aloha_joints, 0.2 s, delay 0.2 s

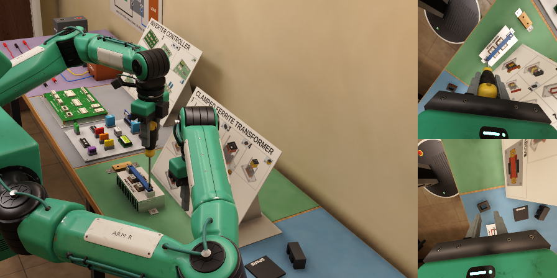R joints 106 68 -85 125 -73 102 -21, 435 -313 182, 0 1 -100, 99 -16 0, 30. L joints 105 10 -81 97 106 -100 -157, 479 -68 220, 0 0 -100, 92 40 0, 31. Torso joints 499. Camera -213 -1099 922, 57 66 -49, 77 -63 6
[1.833, 0.168, -1.415, 1.685, 1.855, -1.737, -2.738, 0.29, 1.843, 1.186, -1.478, 2.187, -1.279, 1.782, -0.373, 0.27, 0.499]

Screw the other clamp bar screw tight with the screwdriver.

[1.873, 0.174, -1.449, 1.681, 1.891, -1.702, -2.429, 0.00, 1.846, 1.185, -1.476, 2.186, -1.276, 1.784, -0.372, 0.27, 0.497]
